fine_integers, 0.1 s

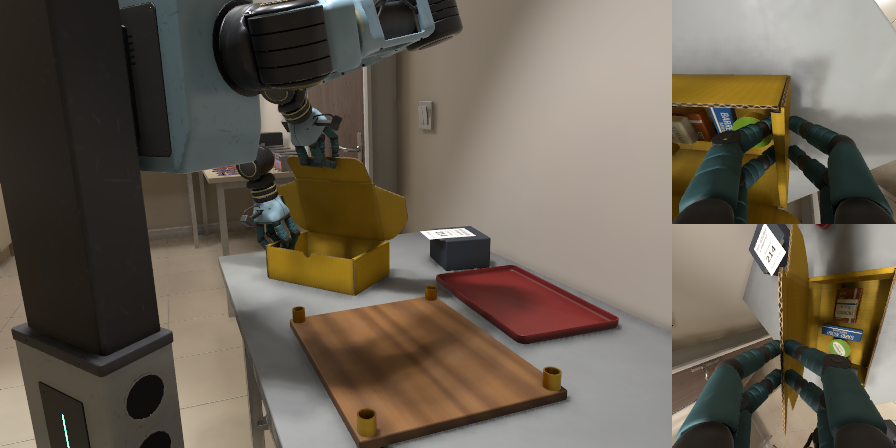R 463 -12 272, 65 -1 -76, -76 1 -65, 0, tips 18 -8 130, 19 6 131, -19 7 130, -19 -7 131. L 445 114 56, 21 -11 -97, 3 99 -10, 4, tips 19 10 130, 19 -10 131, -19 -10 130, -19 11 131. Base. Camera -457 -640 401, 81 54 -24, 54 -84 -4
46279,-1219,27194,-18034,18290,-6694,0,1842,-760,13042,1857,628,13070,-1857,664,13036,-1857,-702,13097,44492,11435,5619,322,29263,-1535,414,1864,1010,13027,1857,-1024,13116,-1857,-1018,13033,-1857,1053,13063,0,0,0

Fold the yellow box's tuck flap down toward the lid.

47119,-1220,26149,-16550,16813,-8336,15,1844,89,12657,1857,-942,12232,-1857,-812,12302,-1857,934,12228,44509,11432,5634,347,29268,-1533,0,1864,111,12630,1857,698,12261,-1857,443,12360,-1857,-461,12333,11,22,3
